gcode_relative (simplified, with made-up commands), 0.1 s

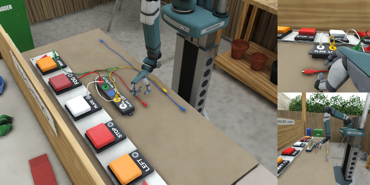R 478 180 28, 18 56 -81, 94 -34 -3, 16, tips 17 25 106, 17 68 108, 6 43 74. Base. Camera 1110 1033 1005, -43 -60 -67, -81 59 0

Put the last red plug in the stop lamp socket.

G91 G1 X2.0 Y7.2 Z-1.0 A0.0 B0.0 C0.8 S16.0
